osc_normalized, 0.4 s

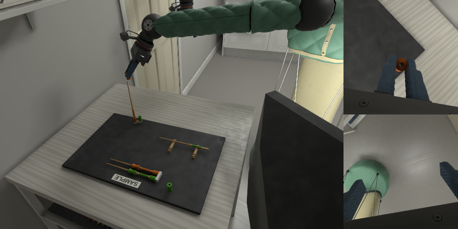R 511 -536 1098, 0 0 -100, 0 -100 0, 110. L 988 -376 1085, 52 -27 -81, -46 -89 0, 14. Base. Camera 1372 388 1492, -49 -64 -60, -76 64 -6

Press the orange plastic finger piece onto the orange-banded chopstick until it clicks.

[0.000, 0.000, 0.000, 0.000, 0.000, 0.000, -1.00, 0.042, -0.023, -0.038, 0.000, 0.000, 0.000, 1.00, 0.000, 0.000, 0.000]
